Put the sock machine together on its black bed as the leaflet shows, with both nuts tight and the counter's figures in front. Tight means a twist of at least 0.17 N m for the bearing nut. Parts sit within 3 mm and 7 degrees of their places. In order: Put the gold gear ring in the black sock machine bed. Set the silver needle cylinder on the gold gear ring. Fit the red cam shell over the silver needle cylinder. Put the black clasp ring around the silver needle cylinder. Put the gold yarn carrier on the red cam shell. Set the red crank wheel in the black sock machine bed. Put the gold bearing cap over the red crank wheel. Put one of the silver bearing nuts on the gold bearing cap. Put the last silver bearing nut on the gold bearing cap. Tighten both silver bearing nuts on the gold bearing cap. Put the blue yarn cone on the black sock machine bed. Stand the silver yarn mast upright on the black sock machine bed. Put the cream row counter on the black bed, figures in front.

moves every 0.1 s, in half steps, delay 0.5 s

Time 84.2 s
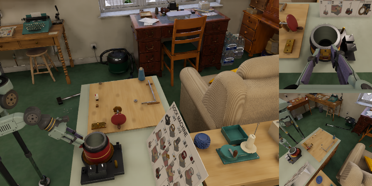C536 R417702431565575510515500401031e294661392

R500500500
hold
hold
hold
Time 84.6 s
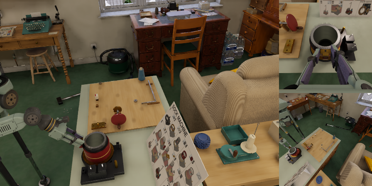C536 R417702431565575510515499401032e293661392

hold
hold
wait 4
R499474498
R502448504
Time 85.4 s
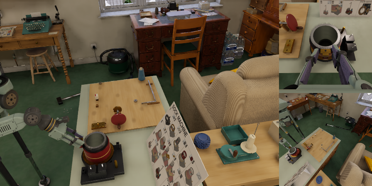C536 R417702431565575510515499401039e293661392

R515438522495502504500
R533450546489504510500
R551472571482504513500
R559494583480506514500
R561508586480506514500e650456531
R564510587480506514500e660494535
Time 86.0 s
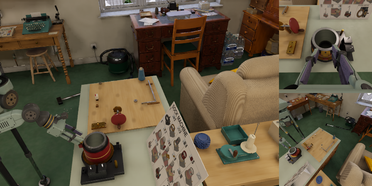C536 R418695431565575509515499401039e293659392

R562514588490504511500e647518539
R563514592500500509500e624516543
R563514590510496506500
R563512592516494506500
